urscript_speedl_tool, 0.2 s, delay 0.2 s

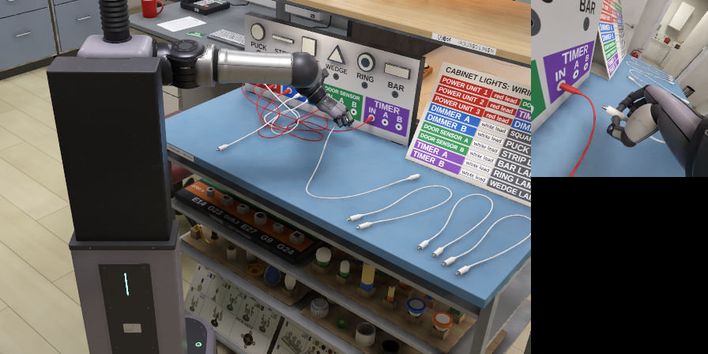R 251 876 1736, 40 88 24, 64 -8 -76, 1, tips 14 29 90, 16 47 91, 6 38 53, -8 36 47. Base. Camera 1796, 1 52 85, 100 -1 0

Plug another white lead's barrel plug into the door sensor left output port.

speedl(in_tool([0.080, -0.090, 0.059, 0.04, 0.01, -0.18]), a=5)
rq_move(255)
set_thumb([0.000, 0.000, 0.000])
set_index([0.000, 0.000, 0.000])
set_middle([0.000, 0.000, 0.000])
set_ring([0.000, 0.000, 0.000])
set_base([0.000, 0.000, 0.00])
